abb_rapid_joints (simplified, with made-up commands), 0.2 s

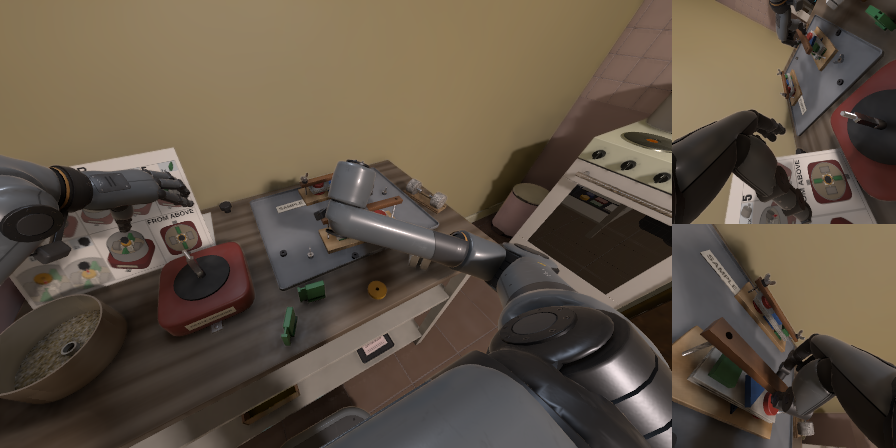R joints 25 55 -32 128 11 -107 47, 528 -301 106, 0 -47 -88, 97 -21 11, 7, tips 17 29 123, 25 60 125, 6 45 63, -14 43 57. L joints 39 60 -21 123 67 -67 -25, 600 158 196, 51 10 -86, -31 95 -8, 96, tips 17 13 122, 29 -106 123, 6 -107 125, -18 -107 121. Torso joints 591. Base. Camera 125 -34 509, 65 -29 -70, -41 -91 0
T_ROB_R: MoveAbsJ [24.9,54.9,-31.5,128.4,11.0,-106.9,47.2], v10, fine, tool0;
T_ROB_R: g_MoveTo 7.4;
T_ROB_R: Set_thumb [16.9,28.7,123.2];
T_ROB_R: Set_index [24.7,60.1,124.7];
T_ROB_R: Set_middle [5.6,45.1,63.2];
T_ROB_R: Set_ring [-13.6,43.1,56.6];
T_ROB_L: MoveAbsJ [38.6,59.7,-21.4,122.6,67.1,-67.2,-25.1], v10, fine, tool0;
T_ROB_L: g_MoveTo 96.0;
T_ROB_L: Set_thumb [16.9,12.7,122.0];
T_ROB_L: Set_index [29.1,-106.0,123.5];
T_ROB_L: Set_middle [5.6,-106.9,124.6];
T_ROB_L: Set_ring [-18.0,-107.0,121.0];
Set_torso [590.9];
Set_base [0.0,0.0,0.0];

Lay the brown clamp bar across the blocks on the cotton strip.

T_ROB_R: MoveAbsJ [24.7,54.8,-31.9,128.2,10.6,-106.5,47.4], v10, fine, tool0;
T_ROB_R: g_MoveTo 0.0;
T_ROB_R: Set_thumb [19.6,40.9,119.9];
T_ROB_R: Set_index [23.7,48.2,120.7];
T_ROB_R: Set_middle [5.6,45.1,63.1];
T_ROB_R: Set_ring [-13.4,42.7,56.6];
T_ROB_L: Set_thumb [16.8,12.6,122.0];
T_ROB_L: Set_index [29.1,-105.9,123.5];
